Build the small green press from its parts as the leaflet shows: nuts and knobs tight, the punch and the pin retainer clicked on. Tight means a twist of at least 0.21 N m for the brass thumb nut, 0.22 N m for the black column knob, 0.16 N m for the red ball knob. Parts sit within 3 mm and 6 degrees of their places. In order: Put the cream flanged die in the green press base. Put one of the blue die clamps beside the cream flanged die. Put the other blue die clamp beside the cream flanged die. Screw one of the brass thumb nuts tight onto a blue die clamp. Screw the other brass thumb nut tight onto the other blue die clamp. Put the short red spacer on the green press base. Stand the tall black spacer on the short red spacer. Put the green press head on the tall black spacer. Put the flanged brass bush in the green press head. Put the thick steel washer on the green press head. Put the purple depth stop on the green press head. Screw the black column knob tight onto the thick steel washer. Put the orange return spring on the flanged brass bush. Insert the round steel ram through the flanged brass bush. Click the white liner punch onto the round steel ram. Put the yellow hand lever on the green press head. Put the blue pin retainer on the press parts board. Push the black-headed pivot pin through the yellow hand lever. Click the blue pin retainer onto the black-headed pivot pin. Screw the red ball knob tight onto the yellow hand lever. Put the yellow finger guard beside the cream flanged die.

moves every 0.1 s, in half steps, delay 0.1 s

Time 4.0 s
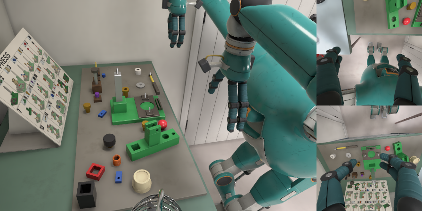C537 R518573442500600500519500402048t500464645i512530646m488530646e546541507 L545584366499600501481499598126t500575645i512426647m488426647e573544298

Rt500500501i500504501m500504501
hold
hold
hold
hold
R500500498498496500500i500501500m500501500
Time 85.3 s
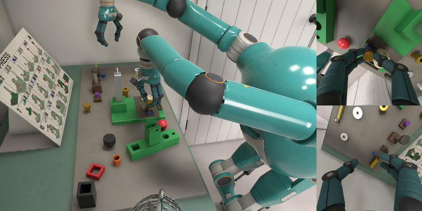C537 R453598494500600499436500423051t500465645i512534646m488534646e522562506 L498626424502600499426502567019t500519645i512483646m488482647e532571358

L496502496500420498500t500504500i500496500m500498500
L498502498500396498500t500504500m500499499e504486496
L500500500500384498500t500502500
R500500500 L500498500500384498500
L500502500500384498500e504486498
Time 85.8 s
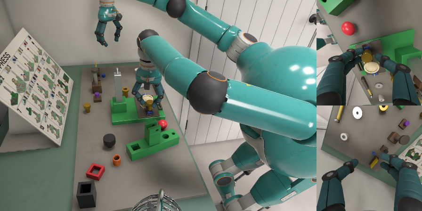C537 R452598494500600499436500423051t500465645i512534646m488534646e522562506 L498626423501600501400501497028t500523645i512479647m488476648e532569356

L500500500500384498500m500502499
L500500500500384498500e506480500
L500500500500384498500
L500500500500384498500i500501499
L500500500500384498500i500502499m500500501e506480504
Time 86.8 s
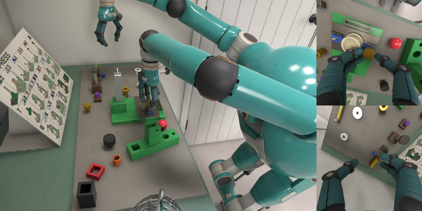C537 R452598494500600499436500423051t500465645i512534646m488534646e522562506 L498626423499600501556502417027t500522645i512478646m488478647e535560357

L502500502500384498500e511478509
L502500502500384498500
L500498502500384498500m500499500e511476517
L498500500500384498500t500499500
L498500500500384498500
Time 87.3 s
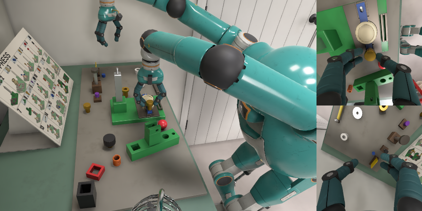C537 R452598494500600499436500423051t500465645i512534646m488534646e522562506 L498626424499600500600501510029t500524645i512477646m488477646e538554361

L498502500500384498500e511480521
L498500502500384498500t500498499
L498498500498384498500t500497499e507492510
L498500500500386498500
L498500500500400498500
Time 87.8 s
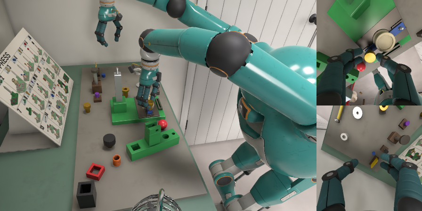C537 R452598494500600499436500423051t500465645i512534646m488534646e522562506 L498626424500600499539501592029t500524645i512477646m488477647e540550365

L500500500500422498500t500498500
L500500500498454500500
Lt500499500
L500500500500498500500t500501500
hold
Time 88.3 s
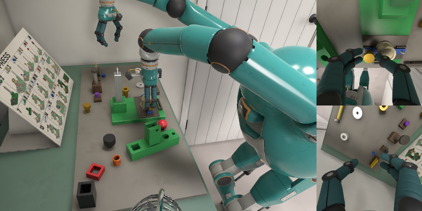C537 R452598494500600499436500423051t500465645i512534646m488534646e522562506 L498626424500600499482501598027t500522645i512477646m488477647e541549366

Lt500497501i500503501m500504500
L504500500500504500500i500504501m500505500
L506500500500510498500t500496500m500505500
L504500500500514498500t500501500i500506500m500505500e502498502
L502500500500518500500i500506499m500505500
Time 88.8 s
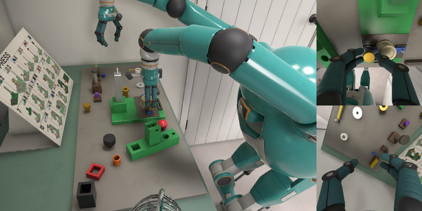C537 R452598494500600499436500423051t500465645i512534646m488534646e522562506 L498626424501600499485501599023t500521646i512480647m488480647e541549366

L502500500500532502500i500506500m500505500
L500500500500550500500t500498500i500501500m500501500
L500500500500576500500t500488496i500507497m500506497
L500500500502600502500t500478491i500514493m500512494e489514487
L500500500502612502500t500473487i500520491m500519492
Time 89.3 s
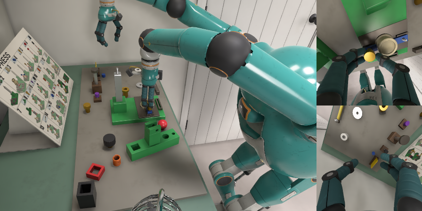C537 R452598494500600499436500423051t500465645i512534646m488534646e522562506 L498626424501600499525501597020t500522646i512484647m488484647e540551364

L502500498502614502500i500519492
L500498498502614502500e489518485
L500498498502616502500
L500498496502616502500
L500498496500614502500e491518488
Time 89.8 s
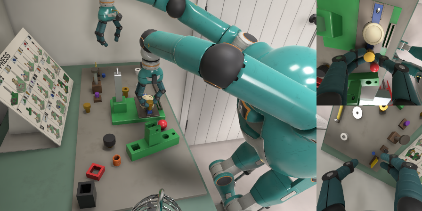C537 R452598494500600499436500423051t500465645i512534646m488534646e522562506 L499627424499600500596501527017t500520645i512485646m488485646e537556360

L500498496500614502500
L500498496500614502500e493516490
L498498494502614502500
L498498494502616502500e493516488
L498498496500616502500
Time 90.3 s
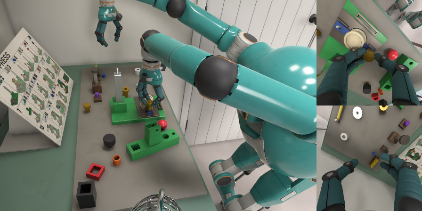C537 R452598494500600499436500423051t500465645i512534646m488534646e522562506 L499627424499600501571501429017t500519645i512485646m488484646e535561357

L496498496500614502500
L496498496500614502500e494518498
L496498496500614502500
L496498496500614502500t500477490i500520491m500520492e496514500
L496498498502614502500
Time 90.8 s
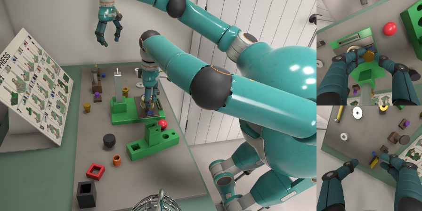C537 R452598494500600499436500423051t500465645i512534646m488534646e522562506 L499627424500600501473502404017t500519645i512484647m488484647e533567356

L496498498502614504500e496512500
L496498498500614504500
L496498498500616502500e498510504
L496498498500616502500
L496498498500614504500
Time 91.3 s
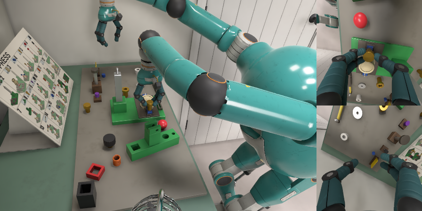C537 R452598494500600499436500423051t500465645i512534646m488534646e523562506 L499627424502600501403502477017t500519645i512484647m488483647e532571356

L496498498500612504500e498508504
L498498498500598502500
L498498498500578502500
L498498498500546502500
hold
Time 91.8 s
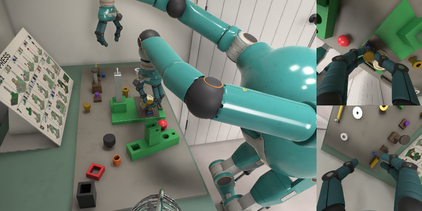C537 R452598494500600499436500423051t500465645i512534646m488534646e522562506 L499627424502600500423502564017t500519645i512485646m488484647e531574357

L496498498500502500500
hold
hold
L496496498500494502500t500482493i500515494m500515494
L494496498500486504500t500494498i500505498m500505498e504488494
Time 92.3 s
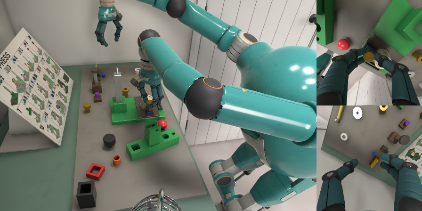C537 R452598494500600499436500423051t500465645i512534646m488534646e522562506 L499627424502600499429502570017t500519645i512485646m488484647e531574357

L494496496500468502500t500501500i500499500m500499500
L494496496500448500500t500502500i500498500m500498500
L496498498500420500500t500503500i500497500m500498500
L498498500500396500500t500504500i500496500m500498499e504486496
L500500502500384498500t500502500m500500499
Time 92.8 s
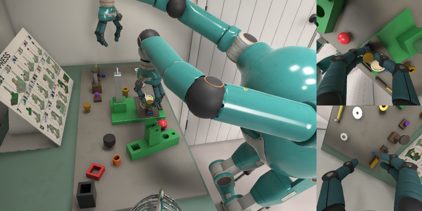C537 R452598494500600499436500423051t500465645i512534646m488534646e522562506 L498626423501600500408501539023t500521645i512483647m488478648e531573356

L500500500500384498500e504484498
L500500500500384498500i500499500m500502499
L500498500500384498500e504486498
L500502500502384498500i500500499
L500500500502384498500i500501499e504480500
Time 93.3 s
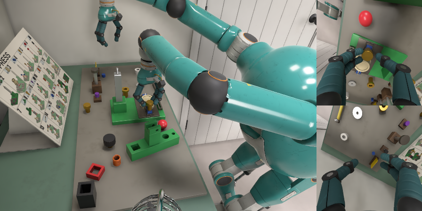C537 R452598494500600499436500423051t500465645i512534646m488534646e522562506 L498626424500600501422501438028t500523645i512478647m488478647e532569356

L502500498500384498500
L502500500500384498500
L502502500500384498500i500502500e504484506
L500500500500384498500i500502500
L502498500500384498500e508478504
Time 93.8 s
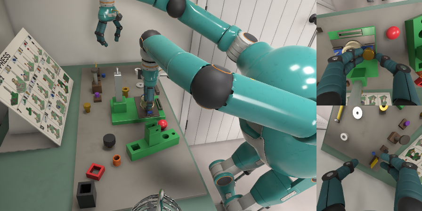C537 R452598494500600499436500423051t500465645i512534646m488534646e522562506 L498626423498600501517501401028t500523645i512478646m488478646e534564356

L502500500502384498500
L500500502502384498500e508478508
L500500502500384496500
L500498502500384498500i500498500m500498500
L500500502500384498500e511478511
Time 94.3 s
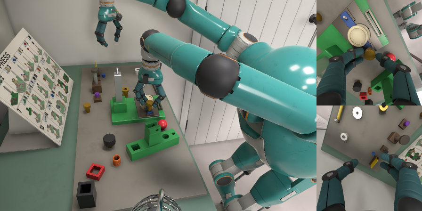C537 R452598494500600499436500423051t500465645i512534646m488534646e522562506 L498626424498600500595502468027t500523645i512480646m488478646e536559358

L500500502500384498500
L500500502500384498500
L498502500500384498500e513478513
L498500500500384498500
L500500500500384498500
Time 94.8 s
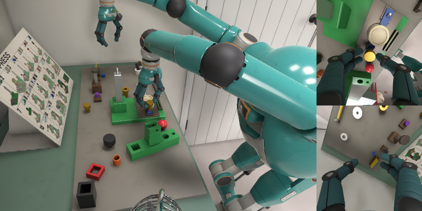C537 R452598494500600499436500423051t500465645i512534646m488534646e522562506 L498626424499600499574501567029t500524646i512478646m488477646e538554362

L500500500500388498500e513480515
L498500500500402498500
L498500500500420500500
L500500500500454500500
L502500500500484500500
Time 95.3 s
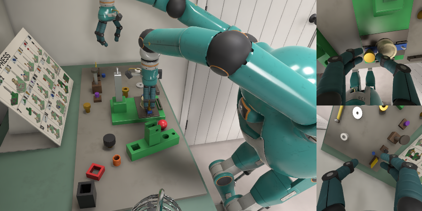C537 R452598494500600499436500423051t500465645i512534646m488534646e522562506 L498626424500600499489501599029t500523645i512478646m488477646e541549365

Lm500501500
Lt500501500i500499500
Lt500496500i500504500m500504500
L500500502498504498500t500495500m500504500
L502502502498508498500m500504500
